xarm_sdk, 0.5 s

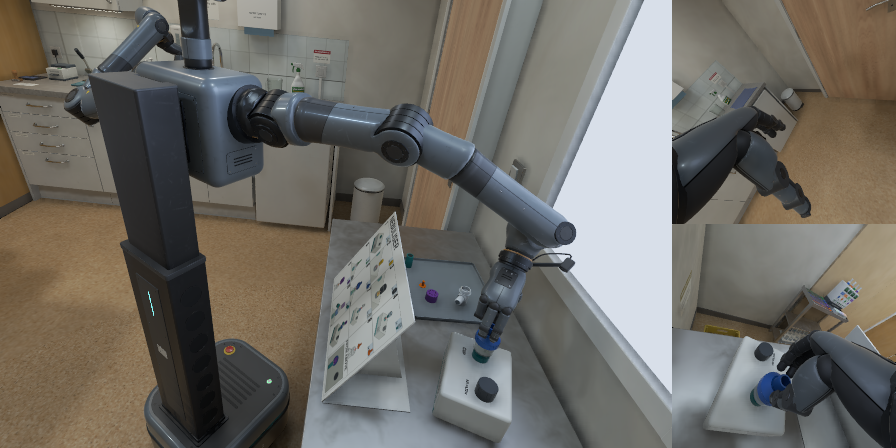R 169 -770 979, -2 -1 -100, -100 6 2, 30, tips 16 23 124, 26 70 125, 6 70 124, -13 40 64. L 343 494 1264, 0 0 -100, -100 0 0, 96, tips 17 13 122, 29 -106 123, 6 -107 125, -18 -107 121. Base. Camera -501 -783 1526, 72 47 -50, 59 -81 8
right.set_servo_cartesian([169.4, -770.2, 978.8, 179.1, -0.3, -93.3])
right.set_gripper_position(269)
right.move_thumb(16.2, 23.2, 123.8)
right.move_index(25.6, 70.3, 124.8)
right.move_middle(5.6, 69.9, 124.5)
right.move_ring(-13.1, 39.7, 63.7)
left.set_servo_cartesian([343.1, 493.6, 1263.6, 180.0, 0.0, -90.0])
left.set_gripper_position(850)
left.move_thumb(16.9, 12.7, 121.9)
left.move_index(29.1, -106.0, 123.5)
left.move_middle(5.6, -107.0, 124.6)
left.move_ring(-18.0, -107.0, 121.0)
base.move(0.0, 0.0, 0.0)

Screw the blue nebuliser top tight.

right.set_servo_cartesian([169.4, -770.4, 980.1, 179.1, -0.4, -79.6])
right.set_gripper_position(272)
right.move_thumb(16.3, 23.6, 124.0)
right.move_index(25.8, 70.9, 124.1)
right.move_middle(5.6, 70.1, 124.4)
right.move_ring(-13.1, 40.7, 66.7)
left.set_servo_cartesian([343.2, 493.6, 1263.6, 180.0, 0.0, -90.0])
